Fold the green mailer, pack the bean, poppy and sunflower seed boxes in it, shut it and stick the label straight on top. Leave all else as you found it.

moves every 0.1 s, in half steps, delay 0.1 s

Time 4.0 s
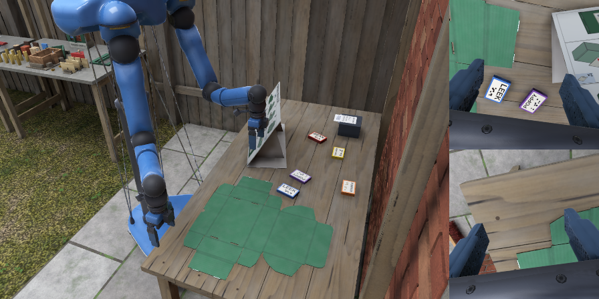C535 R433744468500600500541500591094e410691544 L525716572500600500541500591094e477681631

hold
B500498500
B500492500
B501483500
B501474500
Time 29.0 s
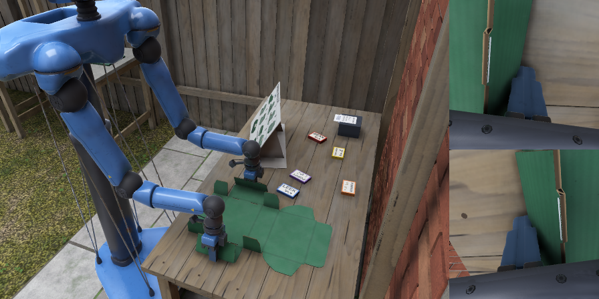C535 R478763455495599487540514591000e406700488 L521762551506599512539486591000e447701581

R508484516514500493500 L493486486487502506500
R508484516515500495500 L492486484486502507500
R508486516519500493500 L491484482482502509500
R509484518520500490500 L490484480479502511500
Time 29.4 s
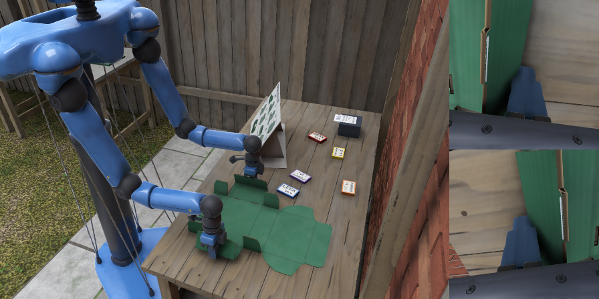C535 R478759455498600495540505592000e405700487 L520759550502600505539495592000e447701583

R512480523525502488500 L489480479474502511500
R513476527530502488500 L488476472470502512500
R516476532528500488500 L486476467473502513500
R518480536521500489500 L483480461477502512500
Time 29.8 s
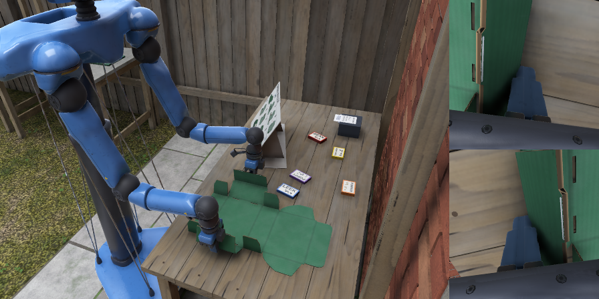C535 R480753458506599513540486591000e404700485 L519753547495599487539514591000e448701585

R520486541516500492500 L481488458484502508500
R520486539513500496500 L482486460489502505500
R518484540509500496500 L480484461491502504500
R516486541505500497500 L480486461
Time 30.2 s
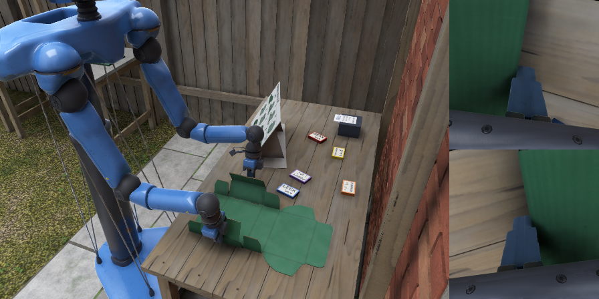C535 R484749467510597524539474589000e405700485 L515749539490597477539525589000e448701585

R513492536 L485492465496500502500
R512496528 L489496474
R507500514 L493498486
hold
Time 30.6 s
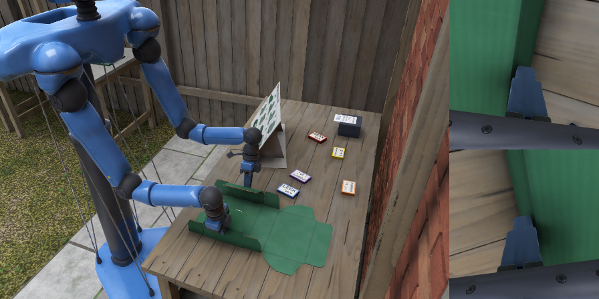C535 R486748474511596525539473588000e406700487 L512748532489596475539527588000e448701583

L499500498
hold
hold
R487500473496500502500 L511498526504500498500
R472498443492500502500 L525498555507500496500
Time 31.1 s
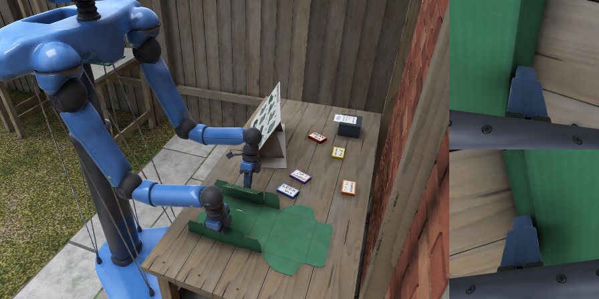C535 R487748474511596525539473588000e406700487 L512748532489596475539528588000e448700582

R450494427490500503500 L535494574509500496500
R432486431488502504500 L544480579510500497511
R417470468487502497500 L546450557510500497500
R408460512486504489500 L550424529507502496537
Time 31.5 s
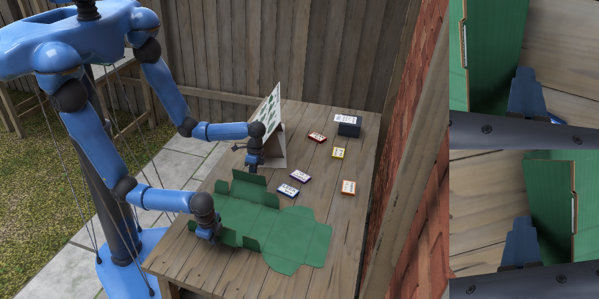C535 R476746460509598518540480590000e401702485 L520746546491598481539521590000e451700585

R409462545485508483500 L557424503504514496500
R414472565486514480500 L559440484502528495533
R427482583491530482500 L544464467501542493500
R442490598500546482500 L528484457500552491512
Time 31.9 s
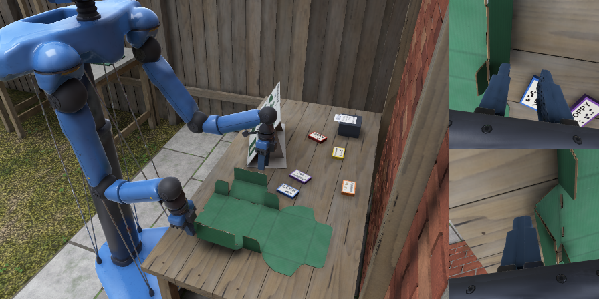C535 R457739467521598506543485589000e377708497 L532731548493599485549517585042e463693582

R451496605505552484500 L517494454500556491500
R460500605508552485500 L514496453500558491508
R490510606519554488500 L516496452500560491500
R519520606531556491500 L516496452500558491507
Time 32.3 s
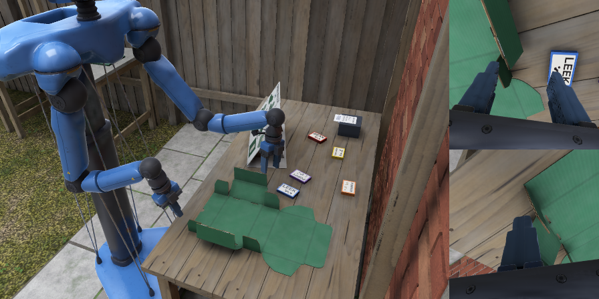C535 R446737489534594497571477567000e351705504 L537729538493599488581513557062e469687576

R536528605538554492500 L514500453500558491500
R543528604540552491500 L512508456498558492506
R543528604538554492500 L504516462499558494500
R543528604539554494500 L496526469500558496505
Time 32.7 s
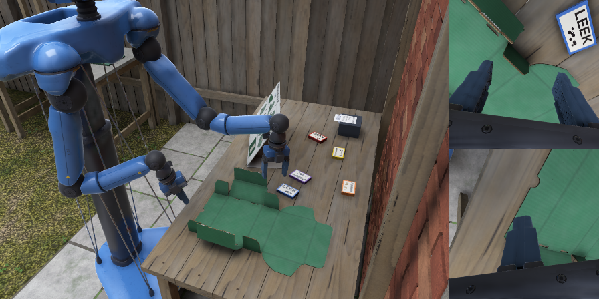C535 R452743512540591505588460525000e351706497 L540729528495599491599507515075e472682570

R546530602540554496500 L490538471498558496500
R553530599540552500500 L488552477498556496500
R561532597538552504500 L493576481499544498500
R562532590533546504500 L498590487500526500500
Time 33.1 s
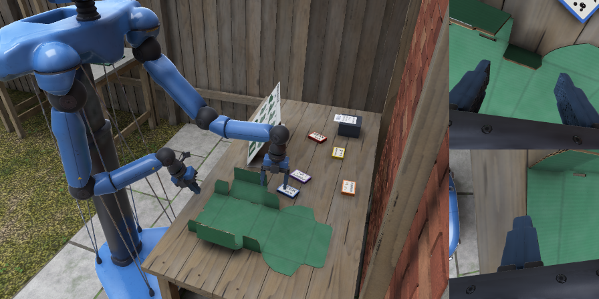C535 R462749534546588513587457475000e362707496 L538738521494600493596504471080e473680566

R550522565523528502500 L499572494499512498500
R535510534 L499542498499504498503
R518504513503502501500 L498516501
R504500504 L498502501
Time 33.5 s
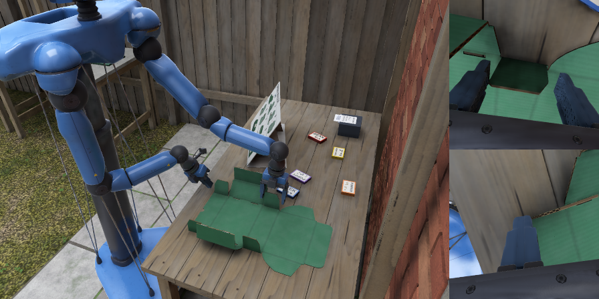C535 R474755548548586516579465450000e374708501 L538753520493600494591504459080e475676563

hold
L500500500500498500503
hold
L500500500500500500500
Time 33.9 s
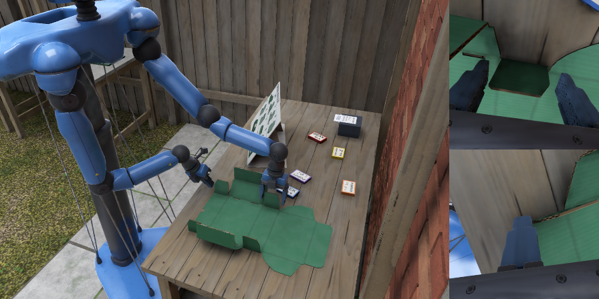C535 R474755548548586517579466450000e375708502 L538754520493600494591504460083e475676563

hold
hold
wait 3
R498498501
hold
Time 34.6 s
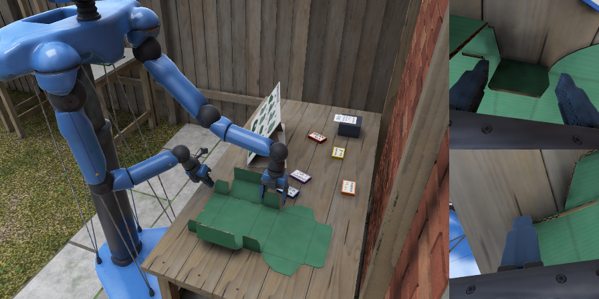C535 R474755548548586517579466450000e375708502 L538754520493600494591504460083e475676563

hold
R500500500
R502500499 L498498501
R512500496 L486500507
R520498495 L476500514
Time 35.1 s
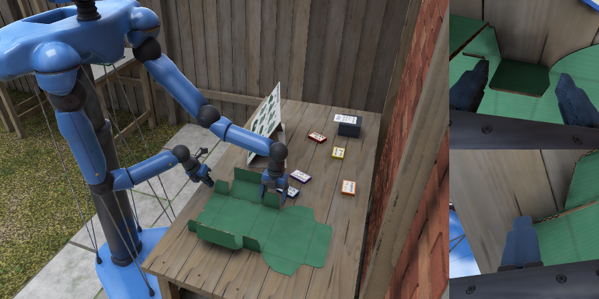C535 R474755548548586517579466450000e375708502 L537753520493600494591504460083e475676563

R516494496499502498500 L479496512
R512492496497504495500 L487494506501500502497
R512490496497508495500 L487494506
R515486495497512495500 L485492505
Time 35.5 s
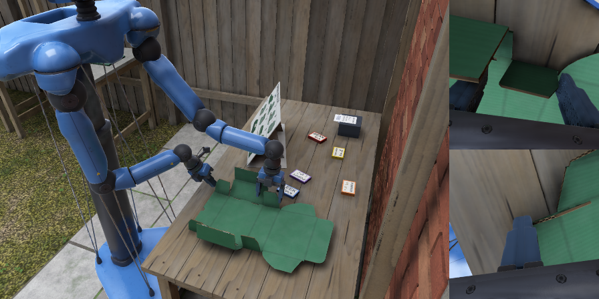C535 R477753547550586515578464449000e377708503 L534752522495600493591502460084e470682566

R522484491492508497500 L481488507
R528482488482502500500 L476484510503502505496
R530482485475492499500 L473484513504502507500
R531484482470482499500 L471488514504500507494
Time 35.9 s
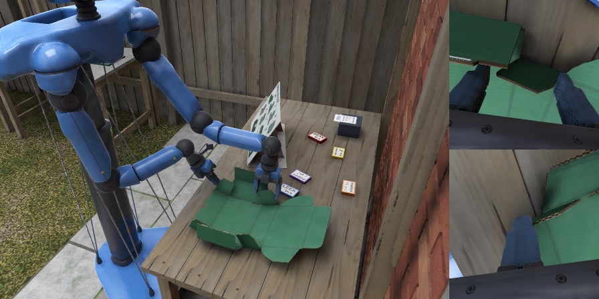C535 R481749546551586506576458450000e380707505 L531748523494600493591503459079e467685568

R536490478463468489500 L469490513
R539494476460460478500 L465494515504500507495
R538496477464464473500 L465496515
R536498478473474473500 L463500516504502507495
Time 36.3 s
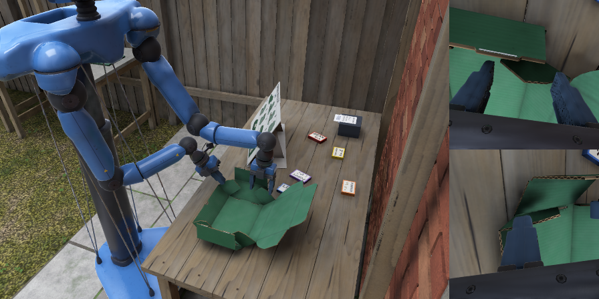C535 R488746542560580497578440482000e384707507 L526744526492600494591505459070e462689570

R537502480484488481500 L465504515504502509500
R537506480 L467510514
R530508483496500497500 L469514513
R517510489 L470518512501500502500
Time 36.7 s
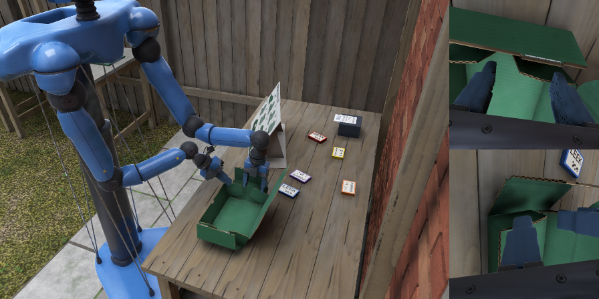C535 R496744538569572495572431494000e383707506 L519744529490599495591507459066e458693573

R508510494 L474520511498500496500
L478522509496498493494
L484522504496498491500
R496508493 L489522501496500491486
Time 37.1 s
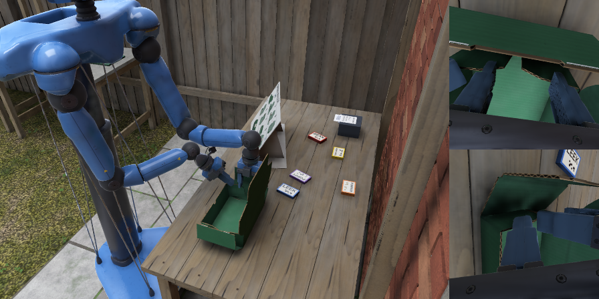C535 R497744538570571495571430495000e384707506 L514746531497600492591500460065e450698577

R482502473499498503500 L488526499498500496500
R462496450494496505514 L490528498500500500481
R438484435476490510500 L492524497
R419478426462482514526
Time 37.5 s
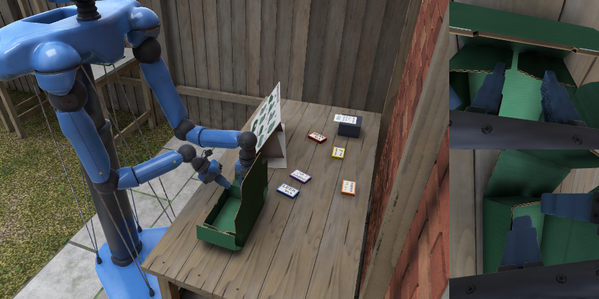C535 R491743530568573494573432500000e380707504 L513747530501599490591495460045e447700578

R416478421459474516500 L491520500502500504500
R421482417461472515530
R434486408471470510500
R447490401485468505508 L491520500
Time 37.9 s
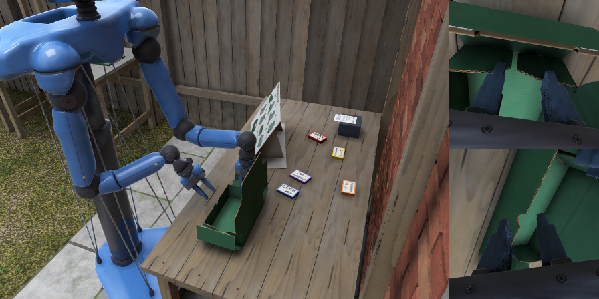C535 R473739513563576485576444533033e364708498 L513747530502599490591494460045e446700579

R452492399491468504500
R452490399491466504507
R455490400491466504500
R456492401491468504507
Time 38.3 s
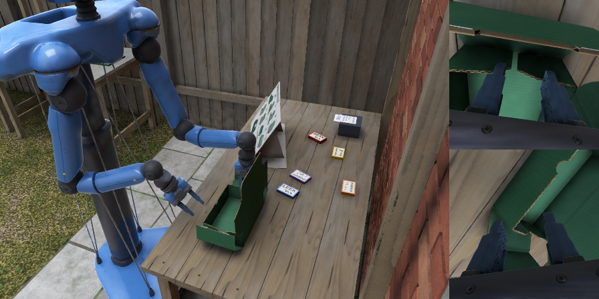C535 R462736491563578496566450555047e348705502 L513747530502599490592494460045e446700579

R456494403491470504500
R459496404491470504504
R482502402494470501500
R514512402495472498500
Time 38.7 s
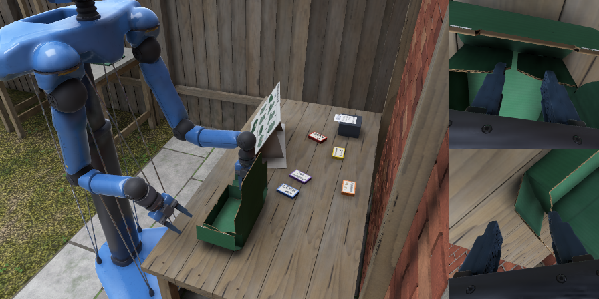C535 R453735470561579506552454572058e353705513 L513747530502599490592494460044e446700579

R549520411496478496500
R575526422498484492500
R593522436498492492500
R600514450498496496500
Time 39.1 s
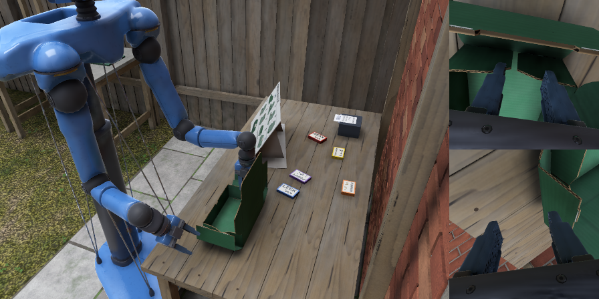C535 R465739451564576514538453580058e371708501 L513747530502600490592494460044e446700579

R584508467499498498500
R558504482
R530502492
hold
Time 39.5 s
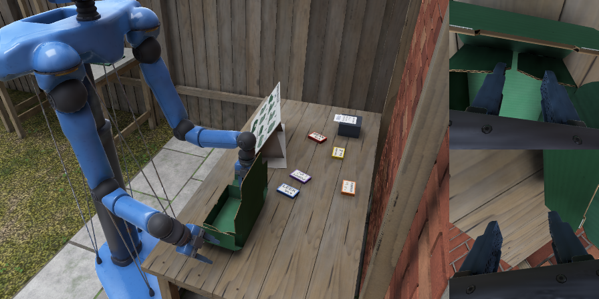C535 R480741444565575515536453581058e383706489 L513747530502600490592494460044e446700579

hold
R501500502
hold
R504502503
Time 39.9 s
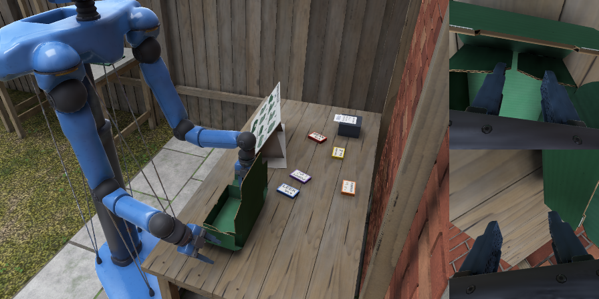C535 R481740444565575515536453581058e384706489 L513747530502599490592494460044e446700579

R511502513
R517502525
R520500537
R524500548
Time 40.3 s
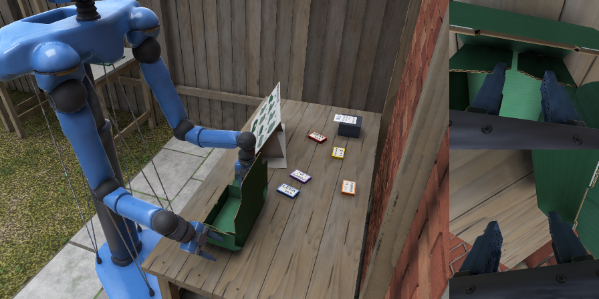C535 R483741449565575515536453581058e384706490 L513747530502599490592494460044e446700579

R525506555500498500500
R526512556
R525518555
R523518551
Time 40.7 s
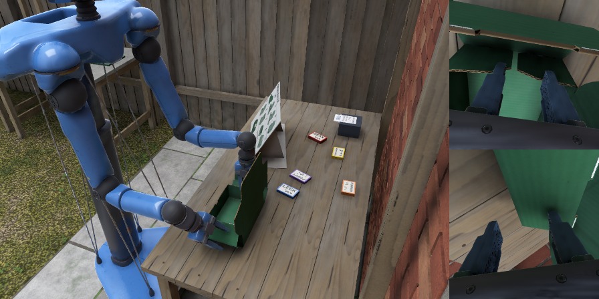C535 R488742461565575515535453581058e383707493 L513747530502599490592494460044e446700579

R522514549
R520508546
R518502540
R518502536498500501500
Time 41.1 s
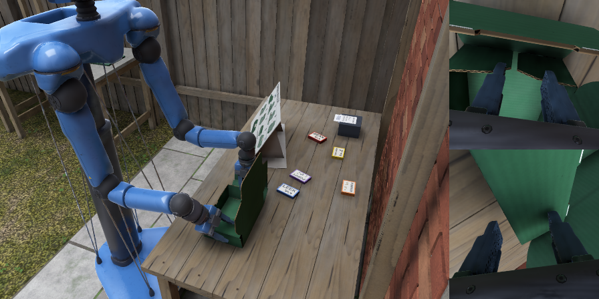C535 R493744471565575515535453581058e383707495 L513747530502599490592494460044e446700579

R514508529491500504500
R510516520484500508500
R508522512479500511500 L494520501
R505524506473500513500
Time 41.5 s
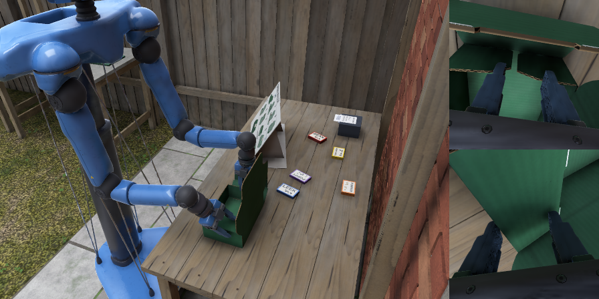C535 R495746476562578508537462585058e383707496 L513747529502599490591494460044e446700579

R504524504472498512500
R503528501476498510494
R503530496479500511500
R501528493480500510482
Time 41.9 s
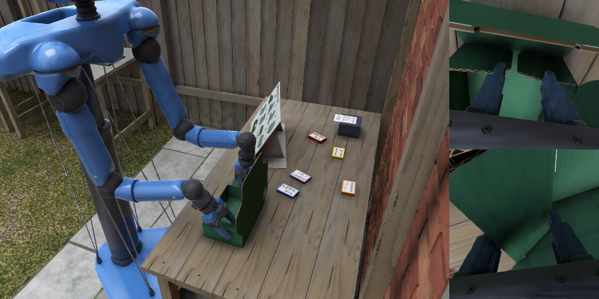C535 R495751477555583492539483590058e385707497 L513747529502599490591494460044e446700579

R497526490486500507500
R497524490489500505490
R496520487487500506486
R496516487489500505490
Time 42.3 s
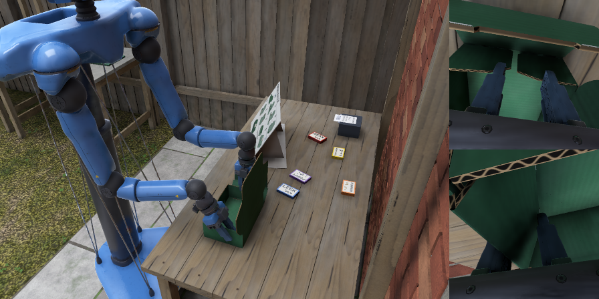C535 R495755475551584482540496592030e386707498 L513747529502599490591494460045e446700579

R496516487496500504490
R496512487497500504490
R496510487498502501490
R496508488498502501490
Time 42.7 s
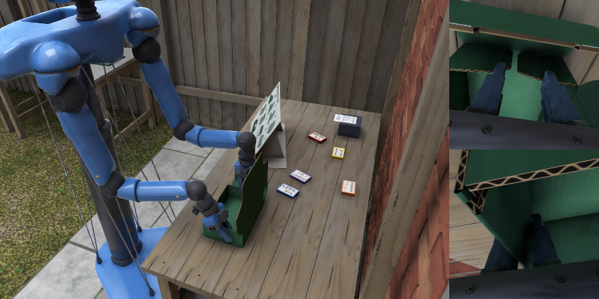C535 R494757473549585480539499592018e387707498 L513747529502599490591494460045e446700579

R497506490498502501491
R498504492497502504492
R498504492497500504493
R499504494498500501493
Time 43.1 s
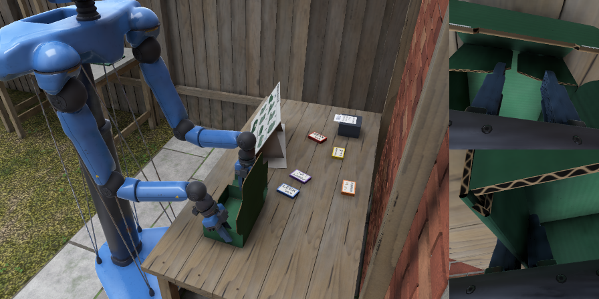C535 R494757473549585479540499592014e386707498 L513747529502599490591494460045e446700579

hold
hold
hold
hold
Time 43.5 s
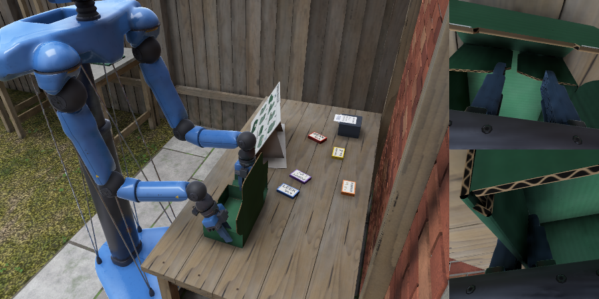C535 R494757473549585479540500592013e386707498 L513747529502599490591494460045e446700579

hold
hold
hold
R502502499
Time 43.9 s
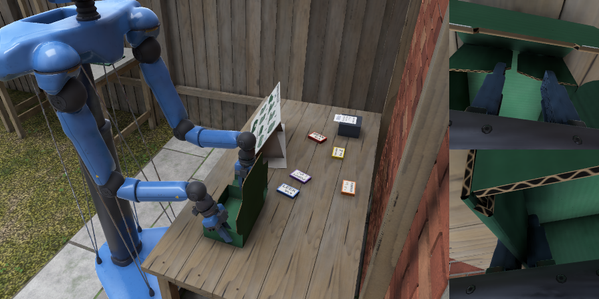C535 R494757473549585479540500592013e386707498 L513747529502599490591494460045e446700579

hold
hold
hold
R502500499500500500511
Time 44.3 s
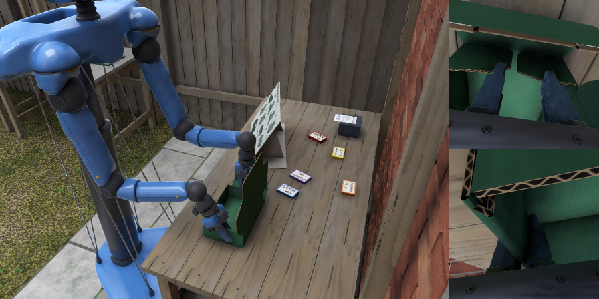C535 R494757473549585479540500592013e386707498 L513747529502599490591494460044e446700579

hold
hold
hold
hold
